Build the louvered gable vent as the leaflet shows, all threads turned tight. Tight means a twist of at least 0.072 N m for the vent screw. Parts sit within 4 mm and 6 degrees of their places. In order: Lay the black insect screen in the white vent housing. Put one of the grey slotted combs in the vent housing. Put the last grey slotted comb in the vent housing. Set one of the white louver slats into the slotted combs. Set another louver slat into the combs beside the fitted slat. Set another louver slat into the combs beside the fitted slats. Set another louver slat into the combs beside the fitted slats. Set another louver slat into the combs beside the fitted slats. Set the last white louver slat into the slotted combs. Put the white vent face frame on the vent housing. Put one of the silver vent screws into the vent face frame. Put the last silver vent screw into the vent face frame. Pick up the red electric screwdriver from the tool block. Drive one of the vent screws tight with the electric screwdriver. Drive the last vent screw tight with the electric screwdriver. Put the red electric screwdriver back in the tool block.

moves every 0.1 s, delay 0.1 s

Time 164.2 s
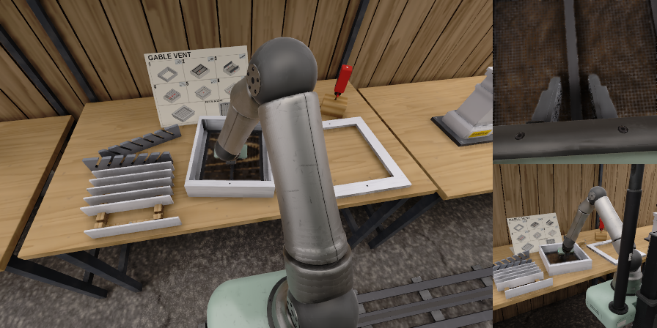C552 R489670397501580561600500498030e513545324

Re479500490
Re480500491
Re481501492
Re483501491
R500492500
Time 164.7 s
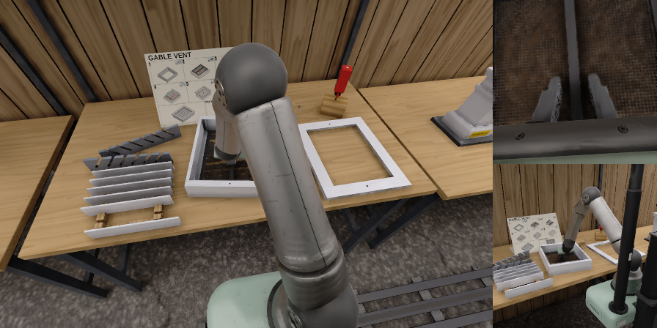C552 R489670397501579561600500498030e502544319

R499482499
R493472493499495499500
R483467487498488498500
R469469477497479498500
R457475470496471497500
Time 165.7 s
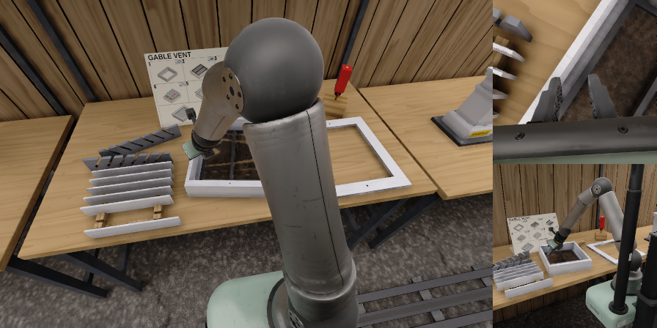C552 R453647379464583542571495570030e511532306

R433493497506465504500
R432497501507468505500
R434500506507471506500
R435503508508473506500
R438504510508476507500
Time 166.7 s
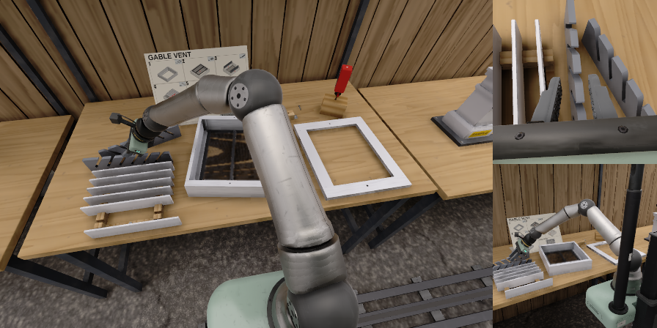C552 R395649382429570509491478597030e505564338

hold
hold
R500500500500500500500
R500501501
R500507502
R500514503
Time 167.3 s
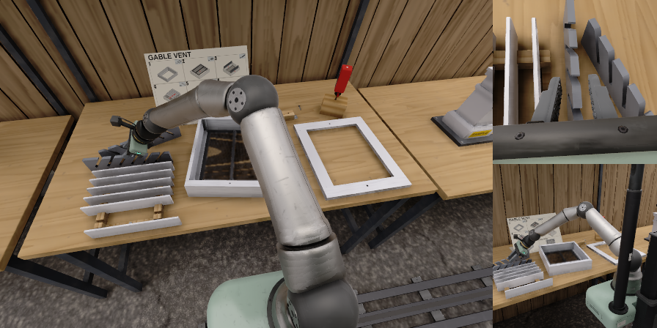C552 R393652384428569509490477597030e504567340

R500517503
R500515503
R500509502
hold
hold
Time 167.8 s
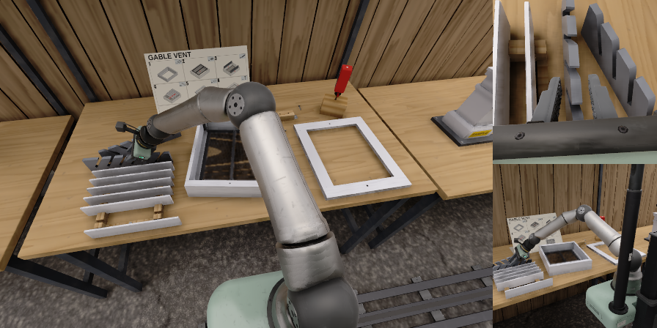C552 R393659385428569509490477597030e504573343

R500500500499499500470
hold
R500500500500500500500
hold
hold
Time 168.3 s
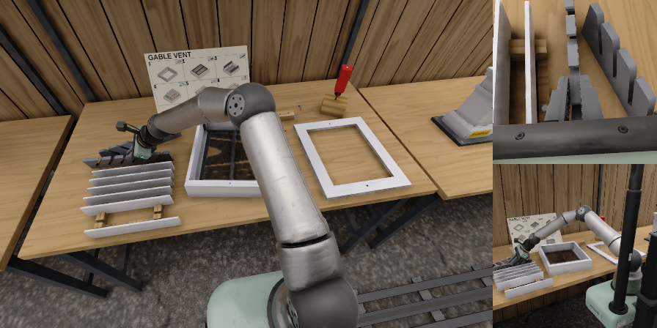C552 R393659385428569508489478597011e504573343

hold
R500491498
R501480496
R504468492500502501500
R511461490499505501500
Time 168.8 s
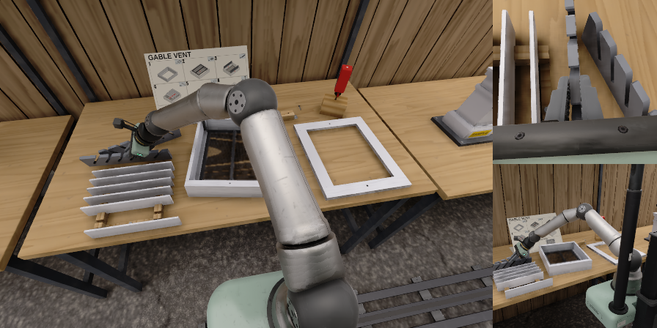C552 R393653384428569508490478597011e504570341

R527463488498514500500
R543470488497523500500
R553476489496529500500
R556480492495532500500
R554484496495534501500
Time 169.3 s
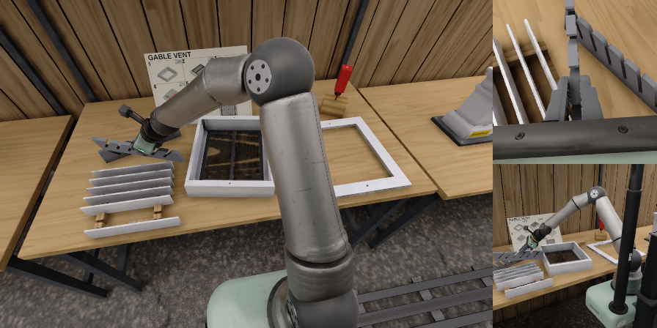C552 R416635377437570534533484593011e513539318

R551488501496535501500
R542491504496531501500e480479449
R533492506497527502500e481488461
R531495508497526502500e479493466
R527496509498525503500e482497476
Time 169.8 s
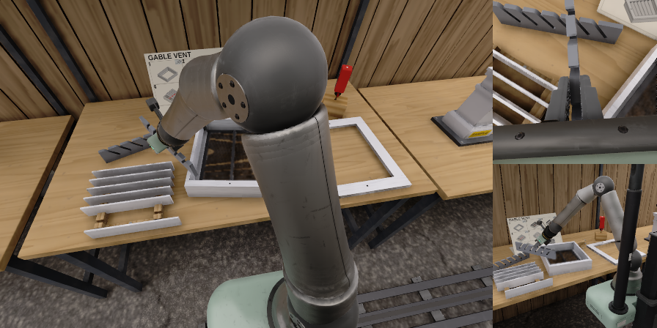C552 R437631379459571557575491565011e507529296

R525499513499525503500e491500492
R525502517498526502500e497503504
R525504521498528503500e494506511
R523507524498529503500e489510514
R517512522499523503500e485512515
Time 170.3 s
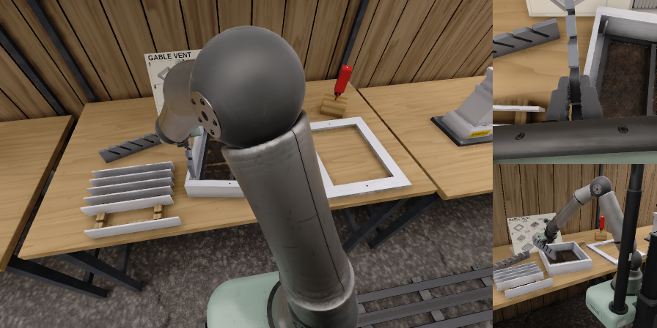C552 R451632388488572569598497520011e501530293

R512516516500516502500
R507515509500509501500
R502513503
R501507500
R500503499
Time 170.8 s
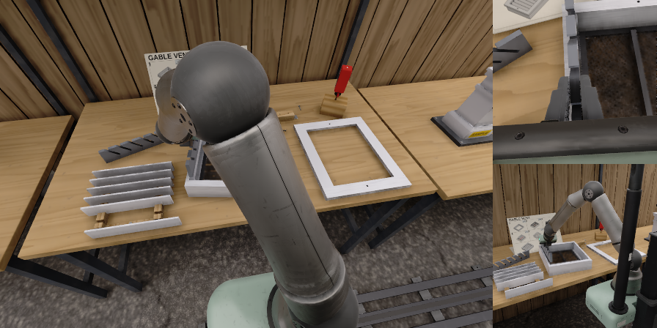C552 R456639393501573569600500499011e495535299

hold
hold
hold
R500500500501501501500
R500501500501501502500
R499501500500501502500
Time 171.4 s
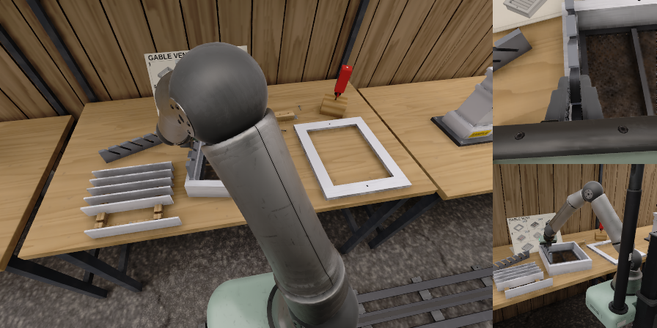C552 R456640393501572569600501498011e494536299

R500501500
R500503500
R500505500
R500504501501500500500
R500503502
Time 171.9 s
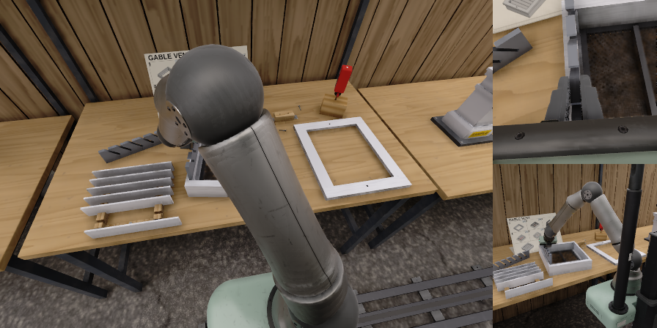C552 R456641393500572569600502498011e493536299

R500504500501500500500
R500507500502500500500
R500511499
R500515499
R500519499
